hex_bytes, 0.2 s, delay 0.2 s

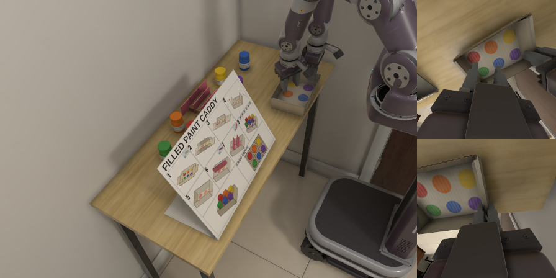R 310 927 1096, 0 100 -1, 47 1 88, 11. L 209 883 1003, 9 99 15, 91 -14 39, 38. Base. Camera 969, -8 75 65, 99 10 0

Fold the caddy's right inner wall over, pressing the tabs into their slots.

800800800800800800FF38C28058217B58609C1866800800800
